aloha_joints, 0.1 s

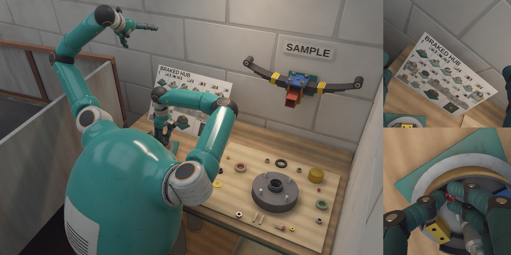R joints 118 11 -78 90 -81 84 99, 322 165 100, 0 0 -100, -100 -7 0, 0, tips 0 -10 145, 12 8 146, -12 7 147. L joints 143 99 -64 116 -90 106 2, 410 352 508, 76 21 -61, 54 -72 43, 126, tips 0 75 145, 12 -74 147, -12 -74 147. Torso joints 449. Base. Camera -410 -679 1010, 58 54 -61, 66 -75 -4
[2.498, 1.722, -1.121, 2.022, -1.574, 1.850, 0.030, 1.00, 0.000, 0.075, 0.145, 0.012, -0.074, 0.147, -0.012, -0.074, 0.147, 2.062, 0.198, -1.369, 1.574, -1.422, 1.468, 1.732, 0.00, 0.000, -0.010, 0.145, 0.012, 0.008, 0.146, -0.012, 0.007, 0.147, 0.449, 0.000, 0.000, 0.000]

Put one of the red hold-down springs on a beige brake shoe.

[2.498, 1.722, -1.121, 2.022, -1.574, 1.850, 0.029, 1.00, 0.000, 0.075, 0.145, 0.012, -0.074, 0.147, -0.012, -0.074, 0.147, 2.061, 0.197, -1.371, 1.574, -1.422, 1.468, 1.732, 0.07, 0.000, -0.014, 0.145, 0.012, 0.014, 0.146, -0.012, 0.014, 0.147, 0.449, 0.000, 0.000, 0.000]
